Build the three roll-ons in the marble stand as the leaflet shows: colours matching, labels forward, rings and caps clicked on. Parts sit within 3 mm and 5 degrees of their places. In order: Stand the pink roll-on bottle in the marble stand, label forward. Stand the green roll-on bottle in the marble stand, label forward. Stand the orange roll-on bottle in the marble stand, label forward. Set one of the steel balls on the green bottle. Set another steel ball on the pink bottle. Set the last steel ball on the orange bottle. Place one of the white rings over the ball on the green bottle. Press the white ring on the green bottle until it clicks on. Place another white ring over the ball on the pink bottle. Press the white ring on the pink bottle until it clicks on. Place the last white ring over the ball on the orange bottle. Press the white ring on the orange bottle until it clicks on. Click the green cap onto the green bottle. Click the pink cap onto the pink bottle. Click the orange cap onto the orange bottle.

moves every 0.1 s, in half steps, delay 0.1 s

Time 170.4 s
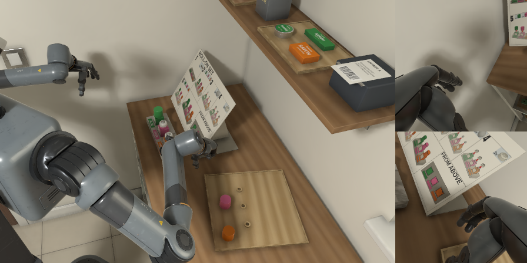C544 R511740449500600500559500581054t517511624i527582625m506582624r487541567e487690339 L391706526501600500476500403096t517513622i529394623m506393625r482393621e298674477

R559516409500508500500
R559518409498508499500
R558520411498508499500
R549522427500506500500
R537526443
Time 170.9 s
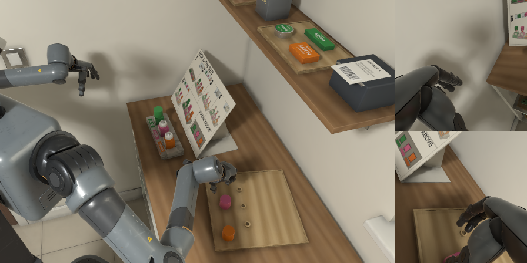C544 R526745425500600500564500576054t517511624i527582625m506582624r487541567e482681323 L391706526501600500476500403096t517513622i529394623m506393625r482393621e298674477

R521518468
R506506490498502499500
R500500500
hold
R500504500
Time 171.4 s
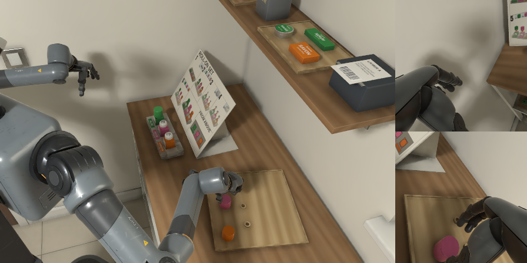C544 R529747421500600500565500576054t517511624i527582625m506582624r487541567e480681321 L391706526500600500476500403096t517513622i529394623m506393625r482393621e298674477

R499528502
R497550501
R497550501 L500500500
R499538502
R500520500
